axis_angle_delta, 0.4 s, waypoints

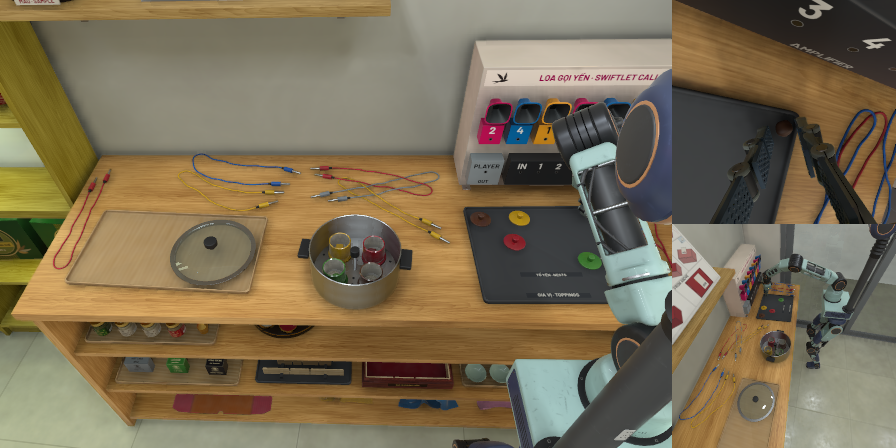R 651 -203 40, 19 -32 -93, 48 -79 37, 30. Base. Camera -319 443 1006, 68 4 -73, 3 -100 -3

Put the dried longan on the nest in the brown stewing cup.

position: -0.1 0.0 -0.1; gripper: 1.6
